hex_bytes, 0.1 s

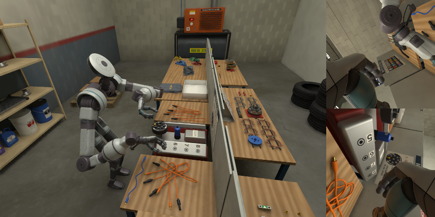R -49 962 981, 77 39 -50, 52 5 85, 35, tips 21 30 154, 33 85 155, 9 86 155. L -103 716 1113, 88 15 -44, 45 0 89, 50, tips 21 -23 153, 33 -93 154, 9 -93 155. Base. Camera 1148, -2 52 85, 100 4 0

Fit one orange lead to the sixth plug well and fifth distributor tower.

81B7E982680F8E7837B47800800800800800800800800800800800800800800800949800800800800800800800800800800800800
